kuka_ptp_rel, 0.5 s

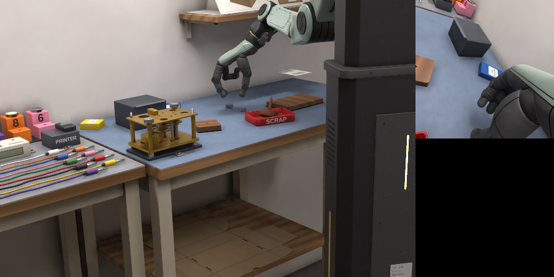R joints -6 24 70 33 -77 -64, 650 177 74, 0 0 -100, 39 92 0, 38, tips 19 28 148, 31 85 149, 8 85 150, -13 48 80. Torso joints 809. Base. Camera -1269 537 510, 95 -14 -29, -15 -99 -4

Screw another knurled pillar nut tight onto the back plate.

PTP_REL {A1 3.96, A2 11.47, A3 -21.04, A4 3.97, A5 -4.10, A6 -22.57}
